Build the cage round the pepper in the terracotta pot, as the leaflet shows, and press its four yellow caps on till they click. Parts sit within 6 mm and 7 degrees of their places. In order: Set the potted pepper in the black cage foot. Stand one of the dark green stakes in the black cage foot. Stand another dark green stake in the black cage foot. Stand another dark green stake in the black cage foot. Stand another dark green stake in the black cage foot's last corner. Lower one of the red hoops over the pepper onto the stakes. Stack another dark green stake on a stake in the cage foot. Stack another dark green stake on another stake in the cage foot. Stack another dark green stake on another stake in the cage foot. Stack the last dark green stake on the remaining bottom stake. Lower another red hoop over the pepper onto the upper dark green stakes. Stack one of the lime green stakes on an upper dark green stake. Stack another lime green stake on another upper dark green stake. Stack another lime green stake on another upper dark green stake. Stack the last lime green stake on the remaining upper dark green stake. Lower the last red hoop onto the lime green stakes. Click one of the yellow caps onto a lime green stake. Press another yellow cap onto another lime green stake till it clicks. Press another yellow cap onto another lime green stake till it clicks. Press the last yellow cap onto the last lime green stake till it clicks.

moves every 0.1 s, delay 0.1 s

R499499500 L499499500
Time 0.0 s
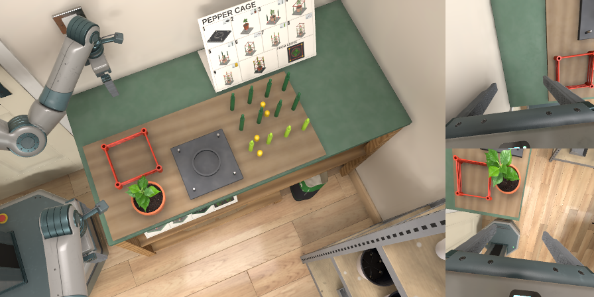C572 R418796281500600500542500409128e426738197 L410815414500600500542500409128e365778348

R499496501 L499497500
R498490501e500491501 L499490500e501490502
R498481501e500483502 L498481501e501481502
R498472500e501475501 L498472501e501473502
R498468500e501473501 L498468501e502472503
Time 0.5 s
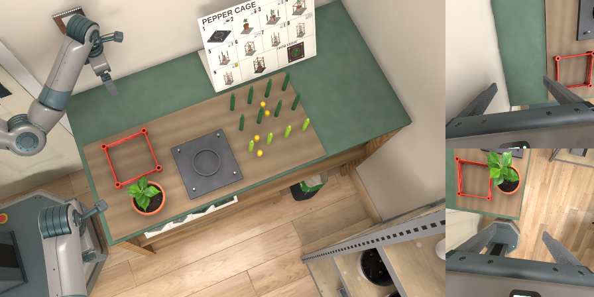C572 R418793281500600500542500409128e426735197 L410811414500600500542500409128e365775348

R499471500e501474501 L498472500e501474502
R499474501e501476502 L498474500e501475502
R499477501e500478502 L499476501e500475501
R497481500e499480501 L499474503e500475501
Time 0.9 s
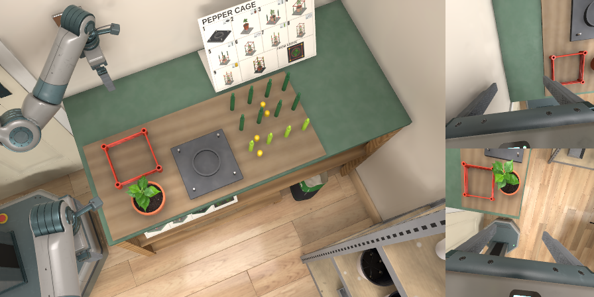C572 R418784281500600500542500409128e427726197 L410804413500600499542499409127e365766348

L498475505
R496498499 L496497499500500500500
L497497500
hold
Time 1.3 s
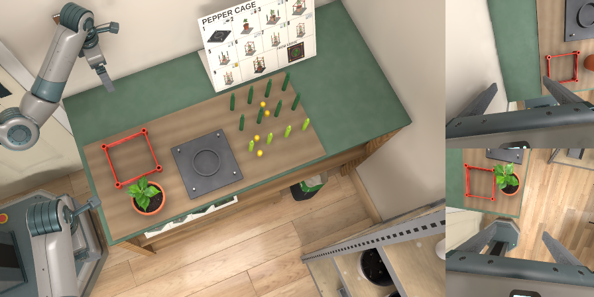C572 R418779281500600500542500409128e427722197 L410802411502600493541493409127e365763348

hold
hold
hold
B499497499
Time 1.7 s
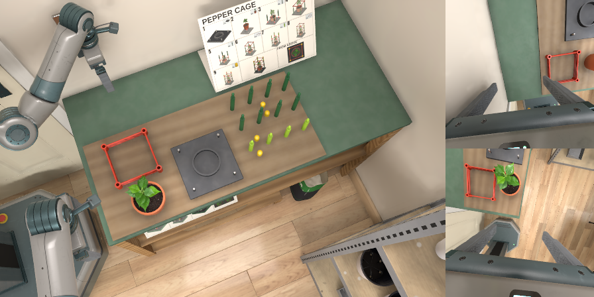C572 R418779281500600500542500409128e427722198 L410803412501600494541494409128e365763348

B496490499
B492481499
B489472500
B486465499
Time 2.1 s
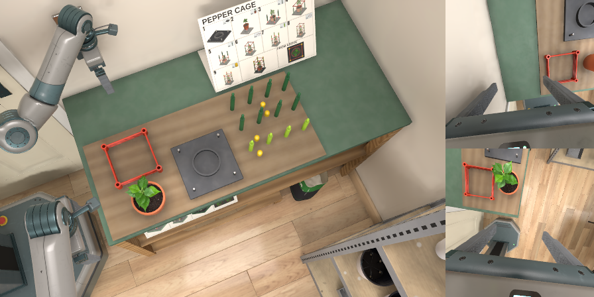C572 R418779278500600499541500409128e427722193 L409803409502600494542494409128e365763343

B483458499
B480452499
B478446499
B476442499
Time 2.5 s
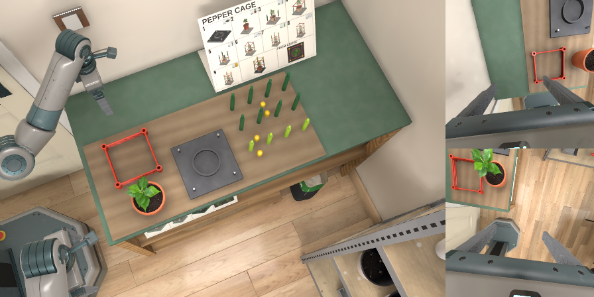C572 R419779258500600500541500409128e427722174 L411802388502600495541494409128e366763324

B475439499
B474437499
B473435499
B473435499
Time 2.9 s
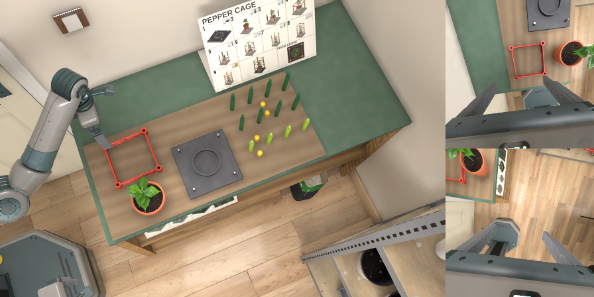C572 R420779233500600500541500409128e428722145 L412802364502600495541495409128e367763296

B474437499
B475439499
B477443499
B479447499
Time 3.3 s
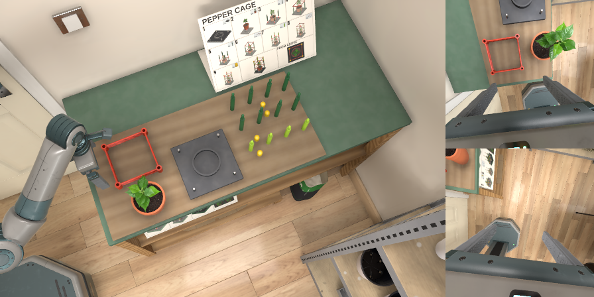C572 R421779202500600500541500409128e429722115 L413802333502600495541495409128e368763266

B481453499
B483459499
B486466499
R498499502 B489473499
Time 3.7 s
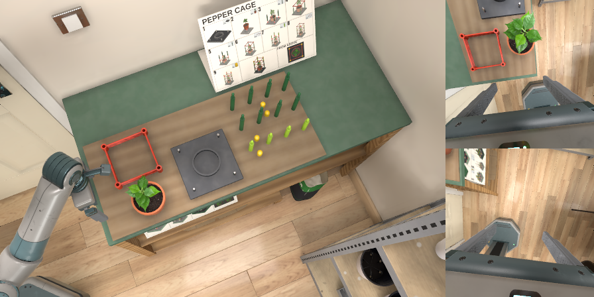C572 R422779178500600500541500409128e429722093 L415802309502600495541495409128e369763243

B492482500
B496490500
B499496501
B502496504
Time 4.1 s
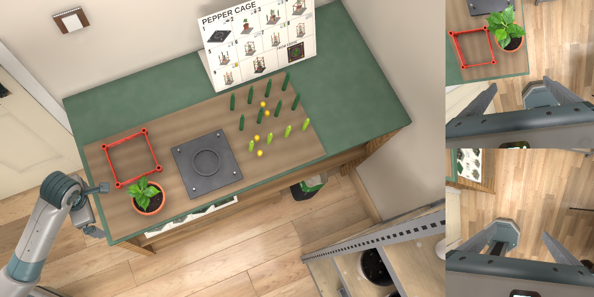C572 R422779166500600500540500409128e430722083 L415802297502600495541495409128e369763234

B504493509
B507487515
B509482520
B512478524
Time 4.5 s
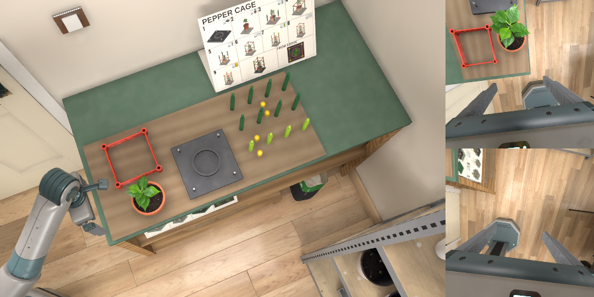C572 R424779168500600500543500410128e434722084 L414802299502600495543494410128e370763234

B514474529
B516470534
B518467539
B520464543
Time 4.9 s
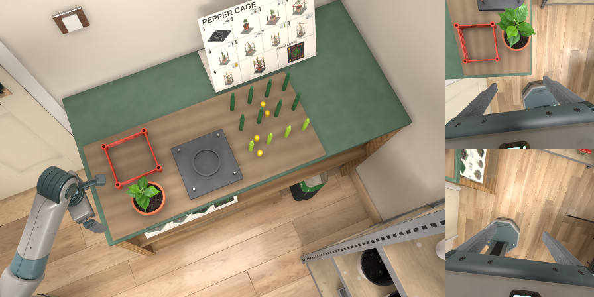C572 R434779171500600500550500414128e451722089 L413802301502600495550495414128e375763232

B522460547
B524456550
B526452554
B528449558
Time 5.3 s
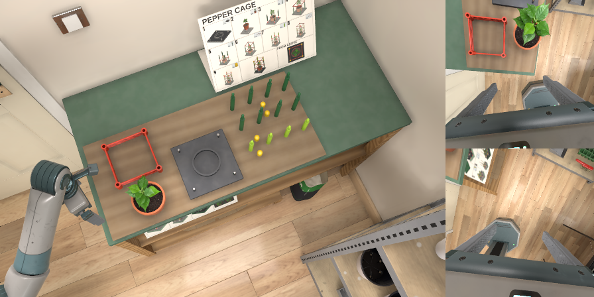C572 R446779179500600500560500420128e476722101 L409802304503600495560494420128e381763232

B530447561
B532445564
B533443567
B534441569
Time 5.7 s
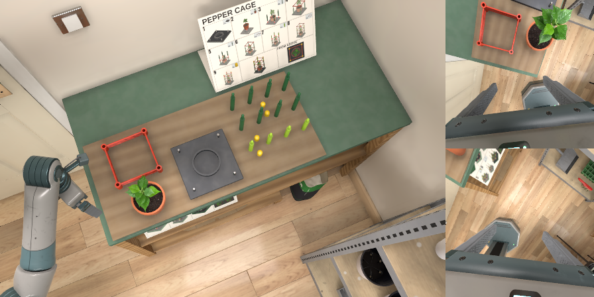C572 R463779191500600500573500432128e507722121 L404802308504600496573495432128e389763232

B535439571
B536438572
B537437574
B538436575
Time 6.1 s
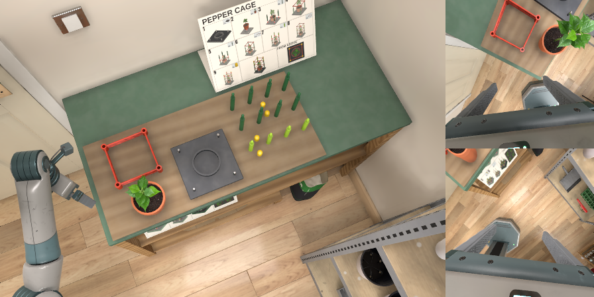C572 R481779212500600500587500451128e537722151 L396802313505600497587495452128e398763235

B538435576
B538435576
B538435576
B538435575
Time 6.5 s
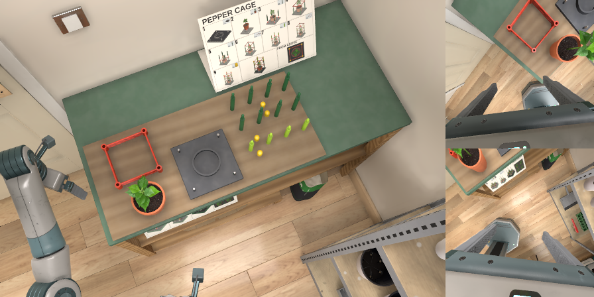C572 R493779237500600500596500472128e562722189 L388802315505600498596495473128e407763240

B537436575
B537437574
B536438572
B535439571
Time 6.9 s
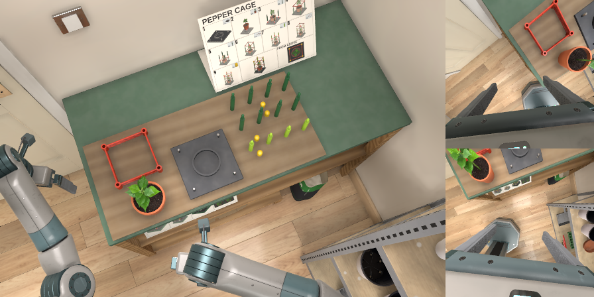C572 R499779259500600500600500492128e577722232 L380802315505600499600495492128e415763246

B534441569
B533442566
B532445564
B530447561
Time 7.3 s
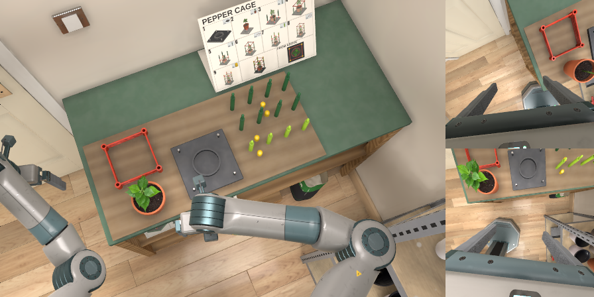C572 R500779284500600500599500513128e582722273 L372802314505600500599495513128e421763254

B528450558
B526453555
B525456551
B522459547
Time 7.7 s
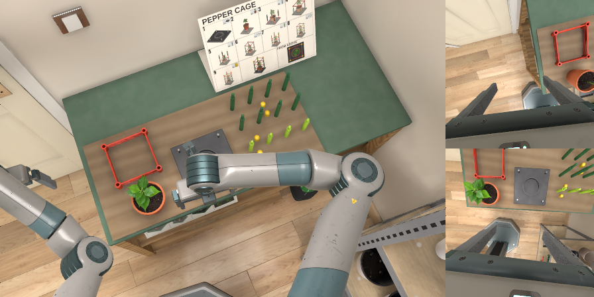C572 R496779308500600500594500533128e580722308 L365802312505600501594495533128e424763261

B520463543
B518467538
B516470534
B514474530
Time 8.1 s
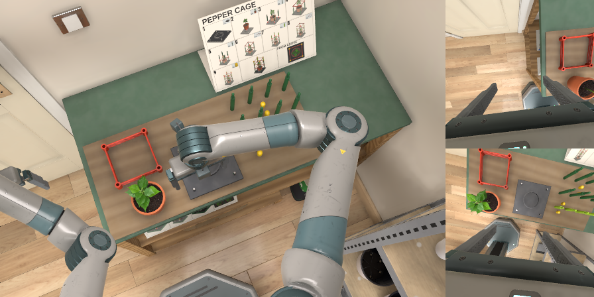C572 R491779323500600500589500545128e574722334 L361802309505600502589495545128e426763267

B511478525
B509483519
B507487514
B505491510
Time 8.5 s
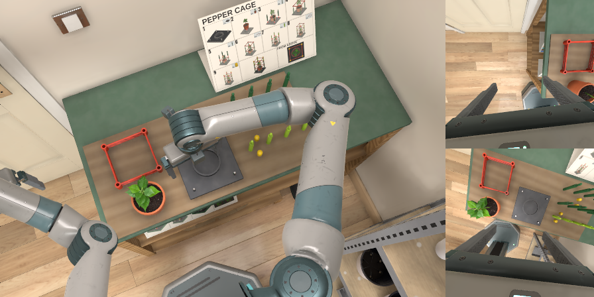C572 R487779331500600499586500552128e569722349 L358802307505600502585495552128e427763270

hold
hold
hold
hold
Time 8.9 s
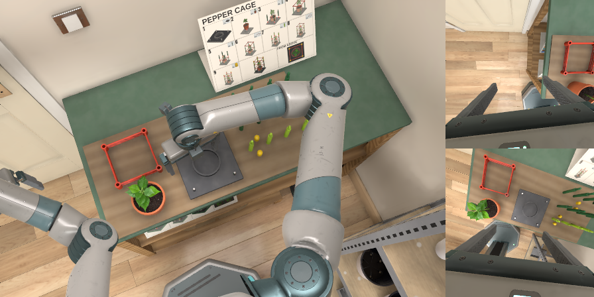C572 R486779333500600500585500553128e568722352 L358802307505600503584495553128e427763271

hold
hold
hold
R500499501
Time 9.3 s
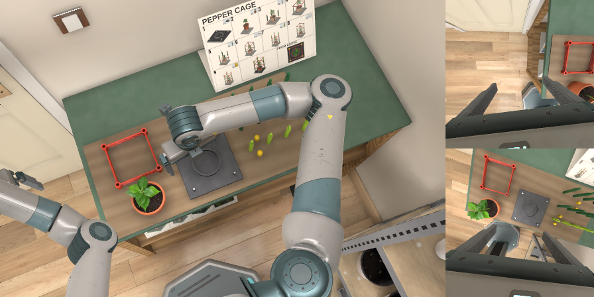C572 R486779333500600500585500553128e568722352 L358802307505600503584495553128e427763271

R500499508500501499500
R501500518499503498500e502491502
R503500529499505498500e504485502
R506500539499506497500e506483502
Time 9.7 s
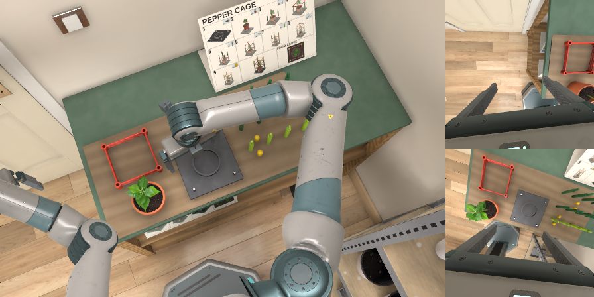C572 R486780336501600499585500552128e568721352 L358802307505600503584495553128e427763271

R509500549499508497500e507480502
R514499557499509498500e508478501
R518496564500511499500e511477500
R523494567500512500500e512478499
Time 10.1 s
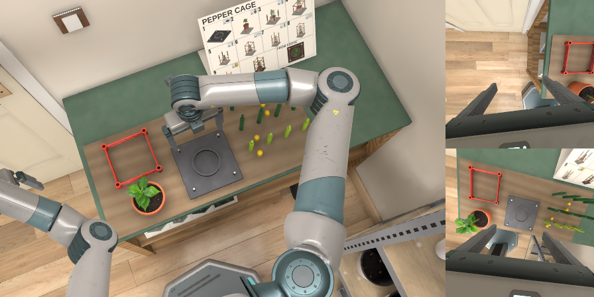C572 R489780353504600497590498544128e571714353 L358802307505600503584495553128e427763271

R528492569501512500500e511477499
R532490569502512501500e512478498
R535487566503511501500e510479498
R535486560503511502500e509481498
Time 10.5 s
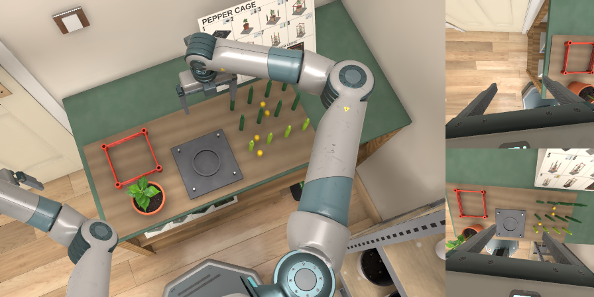C572 R498778378504600495595498530128e576706352 L358802307505600503584495553128e427763271

R534486552504510502500e508484498
R530488542504508502500e508489498
R524489531503506501500e503492498
R516493519502504501500e500494500
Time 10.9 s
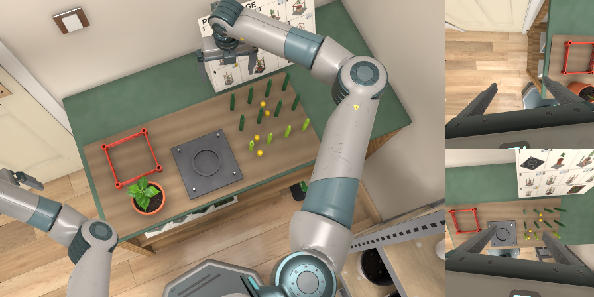C572 R511774398501600498598500518128e581700351 L358802307505600503584495553128e427763271

hold
hold
hold
hold
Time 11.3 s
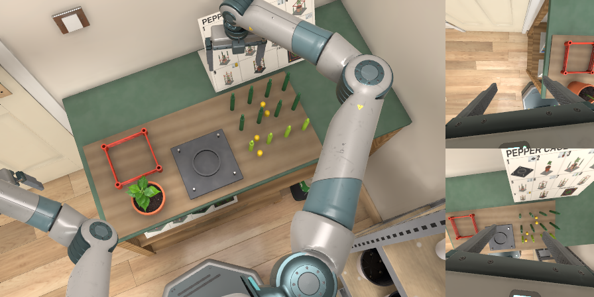C572 R515772404499600499599501515128e582698351 L358802307505600503584495553128e427763271

hold
R500498498
R500497497
hold
hold
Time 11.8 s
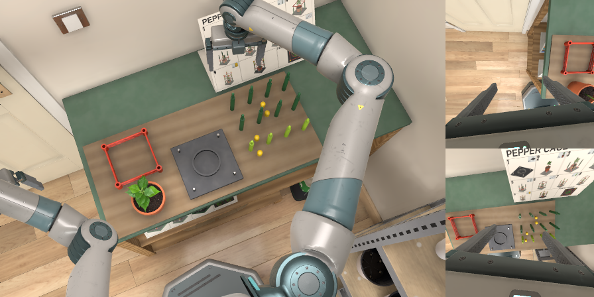C572 R515772403500600500599500515128e582698350 L358802307505600503584495553128e427763271

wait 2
L500498500
L499496503501500501500
L498492509503501501500e496497501
L498488516505501502500e494497501
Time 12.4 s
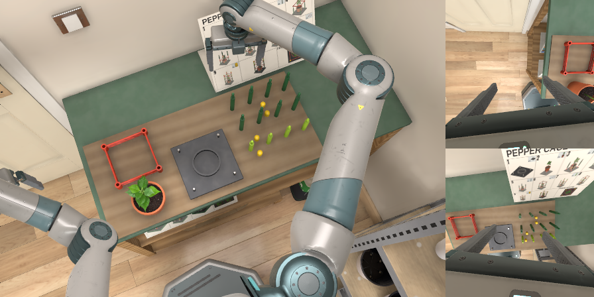C572 R515772403500600500599500515128e582698350 L358802308504600503584495553128e427763271

L498483523506502503500e492495502
L498479529507503503500e492494503
L499474535509503504500e490492504
L501470539510503504500e489492504
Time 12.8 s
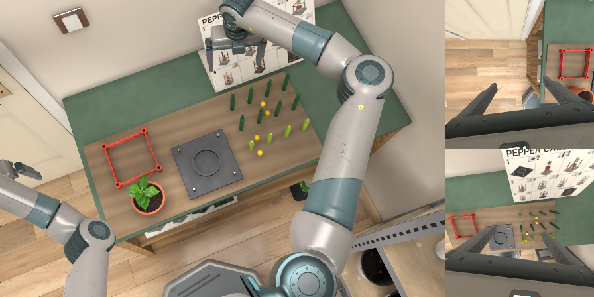C572 R515772403500600500599500515128e582698350 L357796316501600509586494551128e425762272

L505466544511504504500e489490504
L509463548512505503500e487489504
L514460550513506503500e487489504
L519457551513507502500e486488504
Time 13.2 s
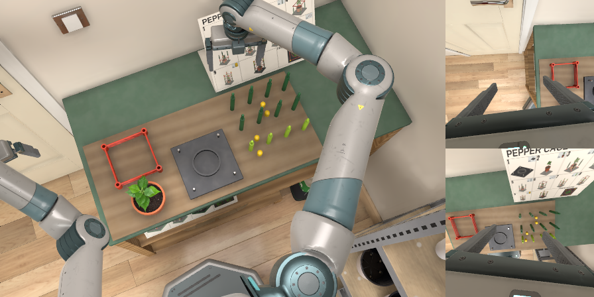C572 R515772403500600500599500515128e582698350 L358787329497598519588493547128e422758273

L525456552513508501500e485486505
L532456552513509500500e484485505
L539458549512509499500e484485504
L545460545510510497500e483484504
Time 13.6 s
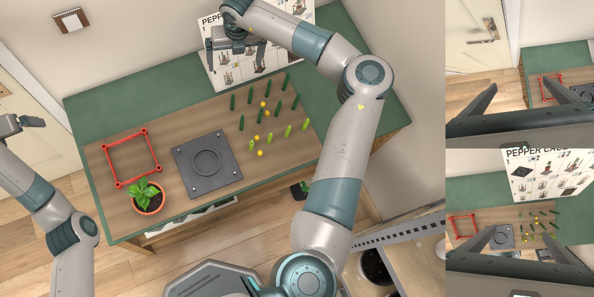C572 R515772403500600500599500515128e582698350 L365772349497594534592490538128e417754275

L551464540508510496500e483483504
L555469534507511495500e482483504
L560475528504511493500e483483502
L561482520501510492500e481481503
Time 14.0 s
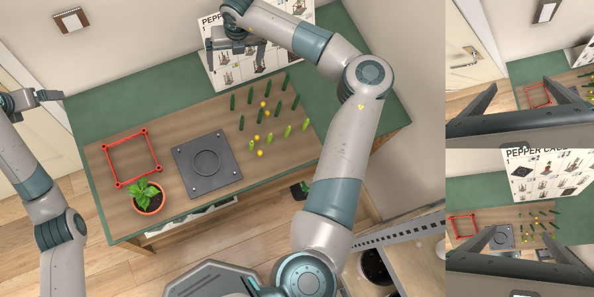C572 R515772403500600500599500515128e582698350 L384757367505589545596483523128e411748276

L562489513498509491500e482481503
L560496505495508490500e482481502
L558503497492507489500e482481501
L553509490489505488500e482480501
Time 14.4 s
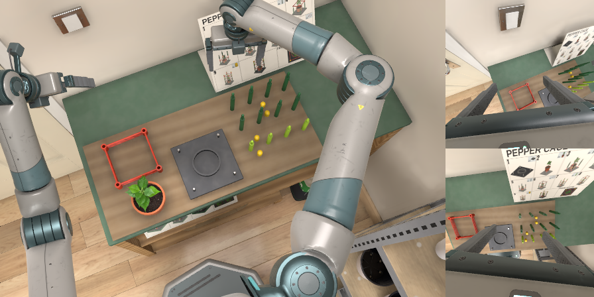C572 R515772403500600500599500515128e582698350 L406753374518589542596475513128e405742277

L547514484486503488500e483480500
L541517479484500489500e483480500
L535520474482498490500e483480500
L529521470480496490500e484481499
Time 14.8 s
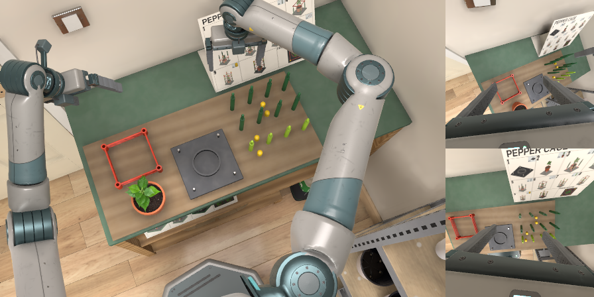C572 R515772403500600500599500515128e582698350 L424757370531591526592465514128e399736277

L521522468478494490500e485480498
L515520467478491491500e486481499
L509519467477489492500e487482498
L505518467477488493500e488483498
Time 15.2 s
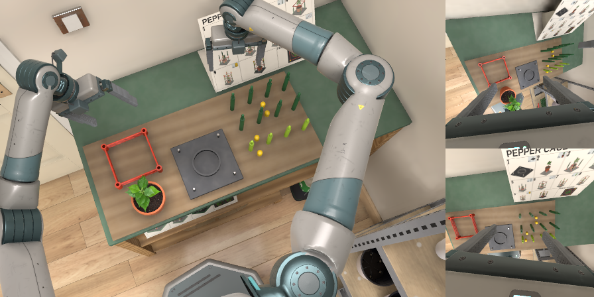C572 R515772403500600500599500515128e582698350 L432765361539592508588461528128e392730275

L501515468477486493500e488484498
L497513470478485494500e488484498
L494510473479484495500e490486499
L491508476480484496500e491486498
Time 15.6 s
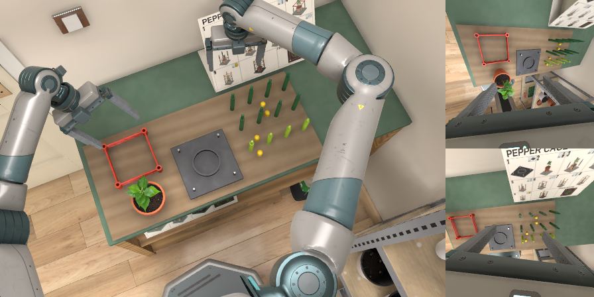C572 R515772403500600500599500515128e582698350 L434772349548587488576466555128e386725274

L490506478481484496500e492487499
L489505481482485497500e495488500
L489503484484485497500e495490500
L489501486485486498500e496491499
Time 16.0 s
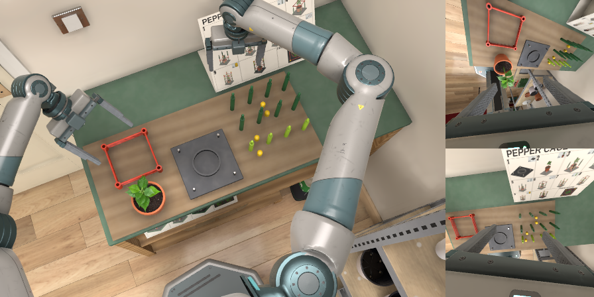C572 R515772403500600500599500515128e582698350 L431775342556580477562479576128e382720271

L489500488487487498500e496492499
L489500490489488498500e497493500
L490500492490490499500e500495499
L491499493492491499500e500496501
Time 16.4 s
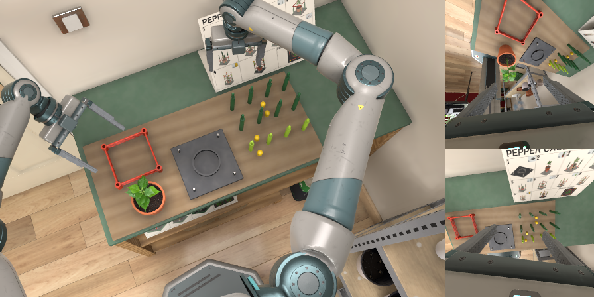C572 R515772403500600500599500515128e582698350 L427776338562574474547491588128e378717270

L493499494494493499500e500496501
L495499496496495499500
L497499497497497500500
L499499497498498500500
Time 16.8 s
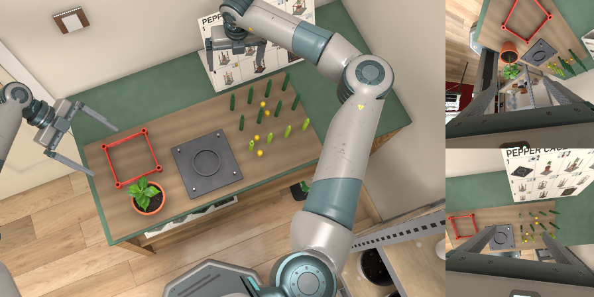C572 R515772403500600500599500515128e582698350 L424776336565571474538499592128e377715269

hold
L500499497
hold
hold
hold
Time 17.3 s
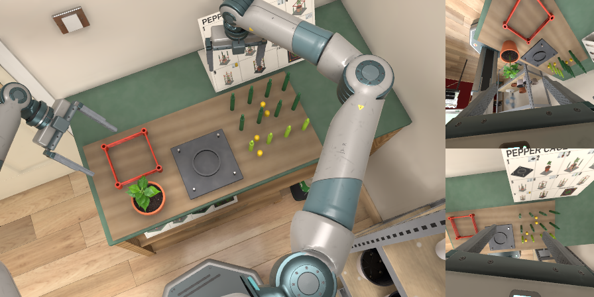C572 R515772403500600500599500515128e582698350 L424776336566571474537500593128e377715269

hold
L500498497
L500498496
hold
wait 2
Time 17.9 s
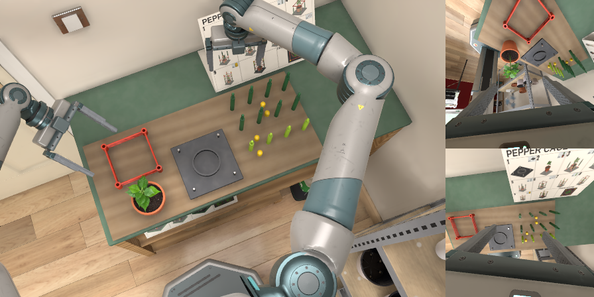C572 R515772403500600500599500515128e582698350 L424776336566571474537500593128e376715268

hold
B506503502
B516508505
R497499499 B523512507
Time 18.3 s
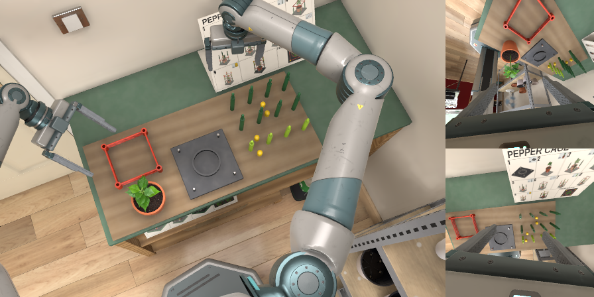C572 R513772404499600500599501515128e581698351 L423775336566571474536500593128e375715268

R494501500500500499500 B522512507
R496500499 B515508505
hold
hold
